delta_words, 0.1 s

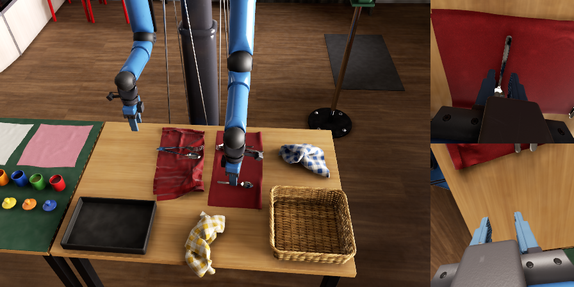R -369 1067 1161, 0 100 -1, -10 -1 -99, 41. L 34 1122 899, 0 100 0, 21 0 98, 25. Base. Camera 1156, -2 72 70, 100 3 0

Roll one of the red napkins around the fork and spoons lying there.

R right 0 L left 1 down 11 near 1 tipaway 0 B500500500
